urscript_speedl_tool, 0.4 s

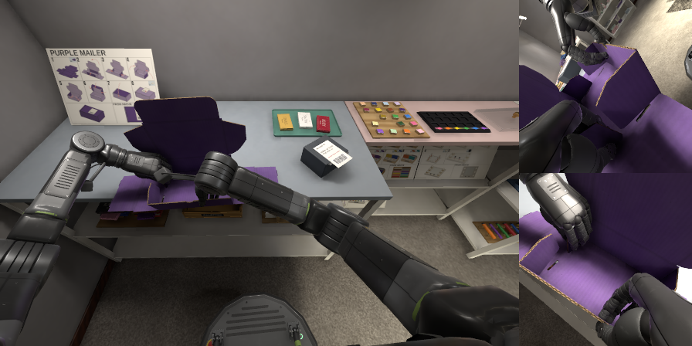R -166 501 299, -24 94 -23, -22 17 96, 1, tips 15 42 122, 17 57 124, 4 59 125, -12 57 120, -27 57 109. L -326 540 410, 19 95 25, -98 17 11, 0, tips 19 -46 122, 23 -58 126, 3 -54 126, -12 -52 121, -27 -51 109. Base. Head -5 47. Camera 1340, 1 77 63, 100 -1 0

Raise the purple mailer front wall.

speedl(in_tool([-0.002, 0.042, -0.019, 0.72, 0.10, 0.20]), a=5) # right
rq_move(255) # right
set_thumb([0.000, 0.000, 0.000]) # right
set_index([0.001, -0.003, -0.001]) # right
set_middle([-0.001, -0.003, -0.001]) # right
set_ring([0.000, 0.000, 0.000]) # right
set_little([0.000, -0.004, 0.000]) # right
speedl(in_tool([-0.001, 0.000, 0.001, 0.00, 0.00, 0.00]), a=5) # left
rq_move(255) # left
set_thumb([0.000, 0.000, 0.000]) # left
set_index([0.000, 0.000, 0.000]) # left
set_middle([0.000, 0.000, 0.000]) # left
set_ring([0.000, 0.000, 0.000]) # left
set_little([0.000, 0.000, 0.000]) # left
set_base([0.000, 0.000, 0.000])
set_head([0.00, 0.00])
